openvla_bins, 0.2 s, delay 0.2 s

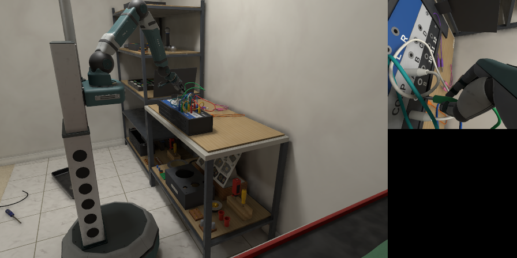R -55 -228 1680, 59 77 25, 13 -39 91, 2, tips 16 34 124, 16 57 125, 7 45 62. Base. Camera 1339, 0 -94 -35

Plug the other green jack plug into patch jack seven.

129 133 130 125 129 129 0 128 128 128 128 128 128 128 128 128 128 128 128
